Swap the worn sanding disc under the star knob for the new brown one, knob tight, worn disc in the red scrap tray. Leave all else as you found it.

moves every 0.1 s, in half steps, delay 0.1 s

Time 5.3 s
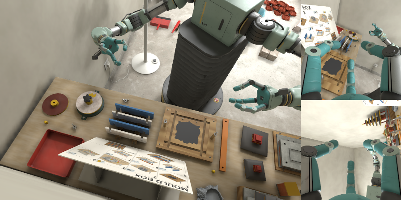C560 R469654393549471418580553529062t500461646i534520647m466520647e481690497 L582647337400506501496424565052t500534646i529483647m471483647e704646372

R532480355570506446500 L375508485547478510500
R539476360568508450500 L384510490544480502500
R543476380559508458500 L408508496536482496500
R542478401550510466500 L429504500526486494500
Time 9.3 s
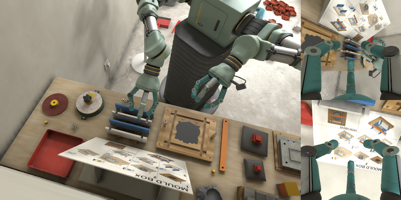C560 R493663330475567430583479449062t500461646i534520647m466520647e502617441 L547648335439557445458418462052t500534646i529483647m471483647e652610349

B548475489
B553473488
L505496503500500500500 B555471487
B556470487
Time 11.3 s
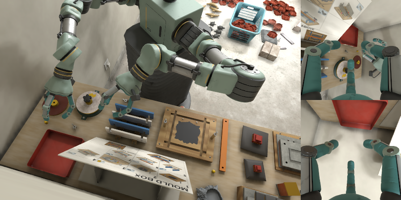C560 R413663327468567433578478441062t500461646i534520647m466520647e431616437 L468648326434558451454418466052t500534646i529483647m471483647e572611330

hold
hold
hold
hold
R507504518505508493500
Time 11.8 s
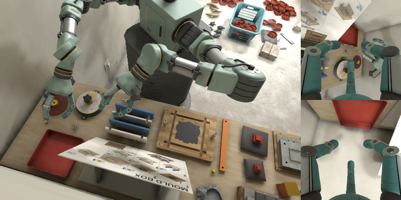C560 R413663327468567433578479441062t500461646i534520647m466520647e431616437 L468648326434557451454418466052t500534646i529483647m471483647e573611330

R516510534513518484500
R526520559524534472500
R535530578533548462500
R543538594541558452500
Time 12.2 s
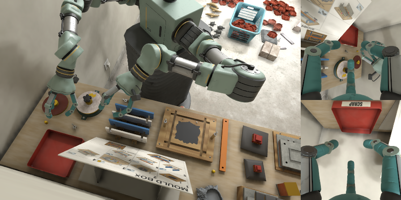C560 R415666332468574441570476432062t500461646i534520647m466520647e432615437 L468648326434557451454418466052t500534646i529483647m471483647e572611330

R545544603546564449500
R549546608547566444500
R548548609547568444500
R548554609547566444500
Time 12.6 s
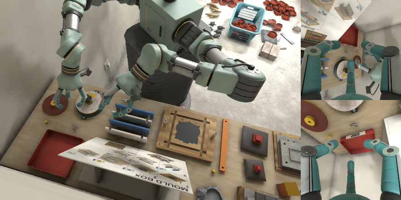C560 R422673347476592470537480409062t500461646i534520647m466520647e435612436 L468648326434557451454418466052t500534646i529483647m471483647e573611330

R544562602546564449500
R534578581536548459500
R524590556526534472500
R514590532
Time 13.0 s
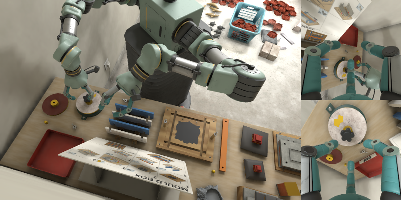C560 R429683362496600495504496400062t500461646i534520647m466520647e434615435 L468648326434557451454418466052t500534646i529483647m471483647e572611330

R509580516
R504552507
R501528504
hold
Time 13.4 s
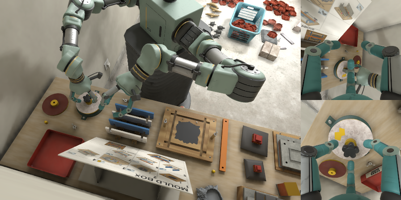C560 R430695364500600500498500400062t500461646i534520647m466520647e432622434 L468648326434558451454418466052t500534646i529483647m471483647e573611330

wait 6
R500496503
hold
hold
hold
R500498503499498498500t500508501i492495500m508495500
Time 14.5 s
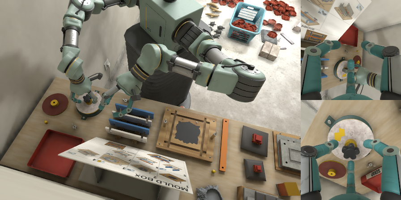C560 R430696364500600500499500400062t500461646i534520647m466520647e431623434 L468648326434557451454418466052t500534646i529483647m471483647e572611330

R500498503499494498500t500512501i489494500m511494500
R500498503499490498500t500512500i489493500m511493500
R500498503500490500500t500510499i492495499m508495499
R500498503500490500500t500510496i489493495m511493495
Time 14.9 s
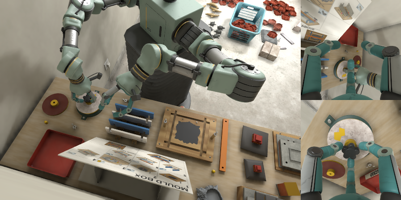C560 R430696364500600500502500400038t500473647i523513647m477513647e431623434 L468648326434557451454418466052t500534646i529483647m471483647e572611330

R500498503500490500500t500521490i476487486m524486486
R500498503498488501500t500531483i467481475m536480474
R500496503498488501500t500531482i466481475m537480473
R500496500498488501500i468485477m536482474
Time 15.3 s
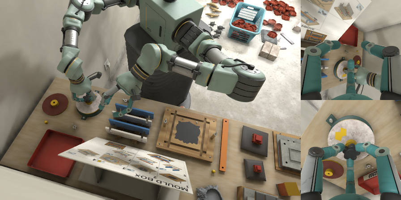C560 R430696365500600500507500400028t500477646i519508644m480509645e431624434 L468648326434557451454418466052t500534646i529483647m471483647e572611330

R500496500500488500500
R499496498500488500500
R499496498500488500500i467486477
R499496498498488501500
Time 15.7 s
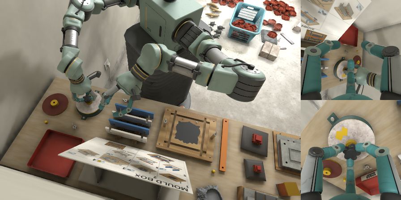C560 R430697365500600501513501401027t500477645i519508644m480510645e431624434 L468648326434557451454418466052t500534646i529483647m471483647e573611330

R499496498498488501500
R499496498498490501500
R499496498497490500500
R499496498497490500500
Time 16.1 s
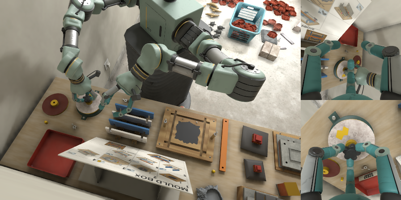C560 R430697365500600501519501402027t500477645i519508644m480510645e431624434 L468648326434557451454418466052t500534646i529483647m471483647e573611330

R499498498497488500500
R499498498500488500500
R499498498500486500500
R499498498500470500500
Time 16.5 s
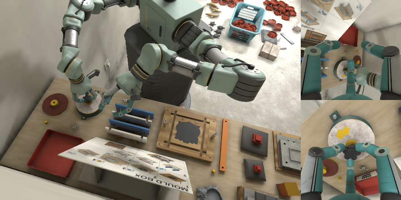C560 R430697365500600500523500403027t500477645i519508644m480510645e431624434 L468648326434557451454418466052t500534646i529483647m471483647e573611330

R499498498498448501500i466487477
R499498498498410501500
R499496498498376501500
R500496497500352500500
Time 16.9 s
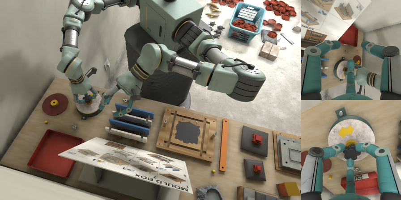C560 R429697365500600500551500414027t500477645i519508644m480510645e431624434 L468648326434557451454418466052t500534646i529483647m471483647e573611330

R500498497500342500500
R502498499499336498500
R502498499499334498500
R504496499499334498500
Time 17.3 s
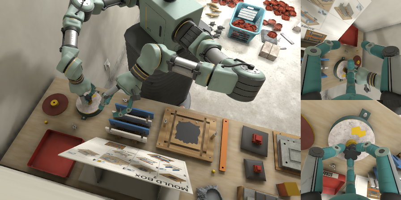C560 R429696365500600500594500466027t500478645i519508644m480510645e431624434 L468648326434557451454418466052t500534646i529483647m471483647e573611330

R504496499500334500500
R506496500500334500500
R505496503500334500500t500528484i466487477
R505496503500334500500
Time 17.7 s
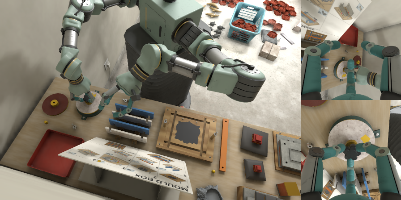C560 R429696364500600500582500558027t500478645i518509644m480510645e431625434 L468648326434558451454418466052t500534646i529483647m471483647e573611330

R505498503499334498500
R505496506499334498500i466487477m536483473
R505496506500334500500
R504496507500334500500
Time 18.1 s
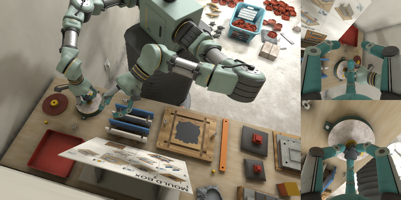C560 R429696364500600500510500600027t500478645i518509644m480510645e431625434 L468648326434557451454418466052t500534646i529483647m471483647e573611330

R504496507500334500500
R501496507500334500500
R499498508500334500500
R498498507500334500500
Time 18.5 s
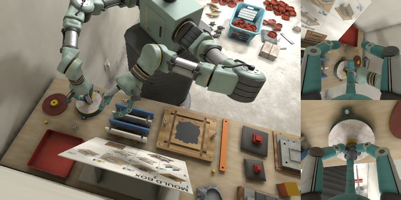C560 R430696363500600500440500580027t500478645i518509644m480510645e431625434 L468648326434557451454418466052t500534646i529483647m471483647e573611330

R496498508500334500500
R495496507500334500500
R495496507500334500500
R494496505500334500500
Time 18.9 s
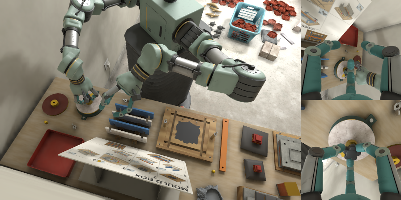C560 R430696364500600500400500496027t500478645i518509644m480510645e431625434 L469648326434557451454418466052t500534646i529483647m471483647e572611330

R494496505500342500500
R493498504500382500500
R494498502500428500500t500527484m537484472
hold
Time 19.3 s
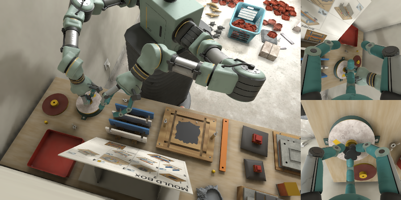C560 R430696364500600500426500432027t500478645i518509644m480510645e431625434 L468648326434557451454418466052t500534646i529483647m471483647e572611330

hold
hold
hold
hold
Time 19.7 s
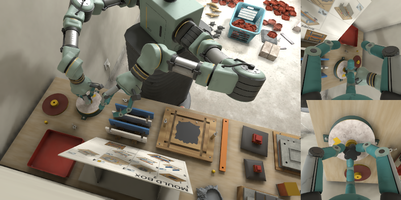C560 R430696365500600500437501423027t500478645i518509644m480510645e431625434 L468648326434557451454418466052t500534646i529483647m471483647e572611330

R494496500498502501500t500521489i473490484m529487481
R494496500498506501500t500507497i490497496m511495495
R494498500498518501500t500499500i500501500m500501500
R496498501498536501500t500499500i501502500m499501500
R497498503500572500500t500499499i502503500m498502500
R497498503500610500500t500498499i502504500m497502500
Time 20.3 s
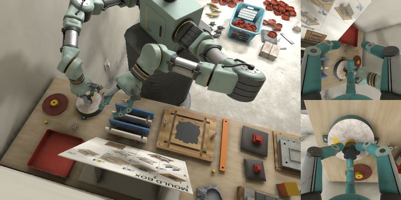C560 R430696364500600500431500427032t500474646i521508644m478510645e431625434 L468648326434557451454418466052t500534646i529483647m471483647e572611330

R497498503500640500500t500495500i505507501m495505500
R498498504500654500500t500494501i506508502m496504501
R501498504500660500500t500496501i506507502m497503501
R501496504500662500500t500499501i503502501m498502501
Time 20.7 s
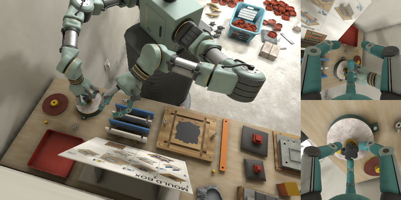C560 R429696364500600500402500480044t500469646i526514645m474514645e431625434 L468648326434558451454418466052t500534646i529483647m471483647e572611330

R503496503500662500500
R503496503498662501500i499499500
R501498504498662501500
R501498504498662501500
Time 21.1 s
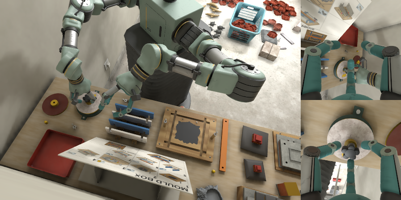C560 R429696364500600500420500560049t500468647i529517646m472516646e431625434 L468648326434557451454418466052t500534646i529483647m471483647e572611330

R501498504500662500500
R501496504500662500500
R501496504500664500500
R500498503500664500500
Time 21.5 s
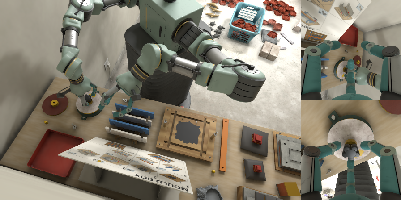C560 R429696364500600500491500600048t500468647i528516646m472516646e431625434 L468648326434557451454418466052t500534646i529483647m471483647e573611330

R500498503500662500500
R500498503500662500500
R503498503500662500500
R503498503500662500500
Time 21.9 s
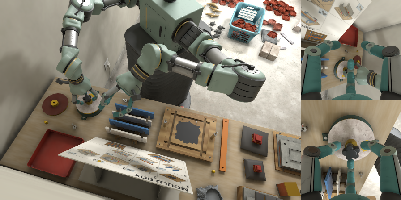C560 R429696364500600500569500573048t500468647i528516646m472516646e431625434 L468648326434557451454418466052t500534646i529483647m471483647e573611330

R503498503500662500500
R501496504500662500500
R501496504500662500500
R501496504500664500500
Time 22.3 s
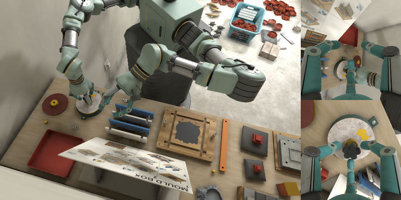C560 R429696364500600500600500508048t500468647i528516646m472516646e431625434 L468648326434557451454418466052t500534646i529483647m471483647e573611330

R501498504500664500500
R500498503500662500500
R500498503500662500500e508498494
R500498503500654500500
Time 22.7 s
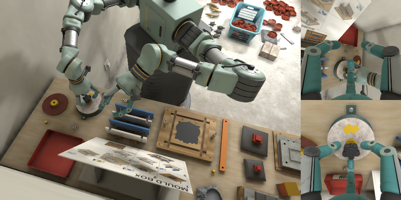C560 R429696364500600500564500423048t500468647i528516646m472516646e431625434 L468648326434557451454418466052t500534646i529483647m471483647e573611330

R501496504500616500500
R501498504500570500500
hold
hold
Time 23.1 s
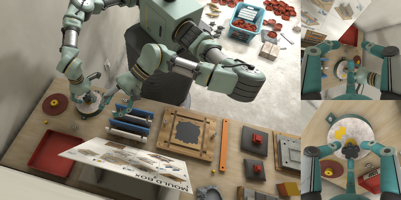C560 R429696364500600500502500400048t500468647i528516646m472516646e431624434 L468648326434557451454418466052t500534646i529483647m471483647e572611330

hold
hold
Rt500504500i497498500m503498500
Rt500505500i496498500m504498500
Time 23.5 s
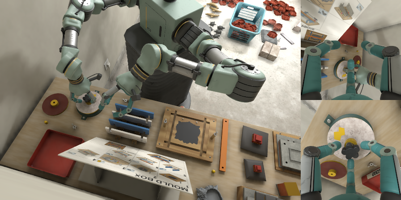C560 R429696364500600500497500400048t500468647i528516646m472516646e431624434 L468648326434558451454418466052t500534646i529483647m471483647e572611330

Rt500505500i496498500m504498500
Rt500505500i496498500m504498500
Rt500504500i496498500m504498500
Rt500504498i494497498m505497498
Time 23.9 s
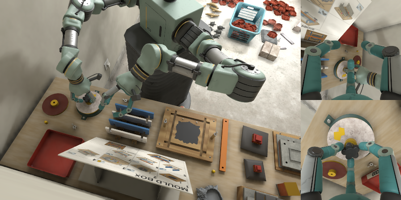C560 R429696364500600500498500400038t500474647i524514647m476514646e431624434 L468648326434557451454418466052t500534646i529483647m471483647e572611330

Rt500511495i486491493m513493494
Rt500512495i484490492m514492493
R500496503498492501500t500513495i483489492m515491493
R500494503498452501500t500515493i481488490m517490491
R500494503498406501500t500517492i479487488m519489489
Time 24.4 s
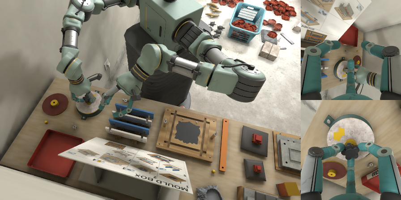C560 R430697364501600500498500400033t500476646i522513646m480512645e431624434 L468648326434557451454418466052t500534646i529483647m471483647e572611330

R498494504500366500500t500515493i481488490m517490491
R498494504500346500500t500517492i478487488m520488489
R498494504500338500500t500520491i475485486m523486487
R498494504498334501500t500521490i473484484m524485485
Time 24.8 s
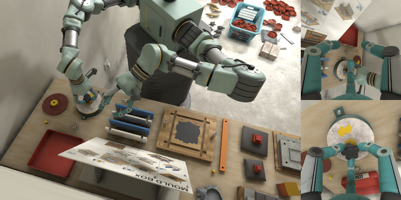C560 R430697364500600500542500409032t500476645i522513646m480512645e431624434 L468648326434557451454418466052t500534646i529483647m471483647e572611330

R498494504498334501500
R498494504498332501500t500519491i474484485m523485486
R498494501500332500500i475484485
R498494501500332500500
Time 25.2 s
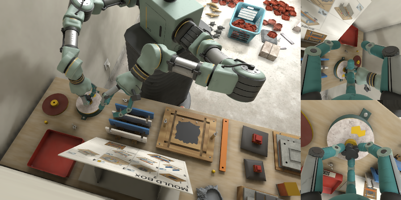C560 R430697364500600500596500471031t500477645i521513646m480512645e431624434 L468648326434557451454418466052t500534646i529483647m471483647e572611330

R498494501500332500500t500518491i476485486m522485487
R498494501498332501500
R498494501498332501500
R498494501498332501500
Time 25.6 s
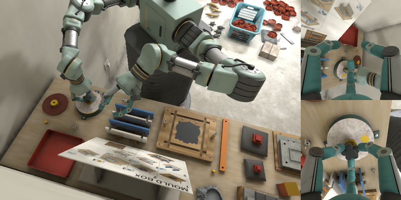C560 R430696364500600500577499563031t500477645i521513646m480512645e431624434 L468648326434557451454418466052t500534646i529483647m471483647e572611330

R498494501500332500500
R500494503500332500500
R501494502500334500500
R501494502499334498500
